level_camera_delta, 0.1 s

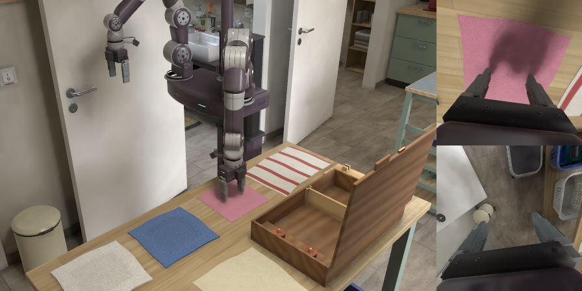R -417 618 1760, 0 100 0, 69 0 -73, 94. L 53 926 1351, 0 100 -1, 75 1 66, 74. Base. Camera 953, 0 47 88, 100 0 0

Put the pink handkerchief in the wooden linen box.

R500500500 L500501500500500500500 B500500500
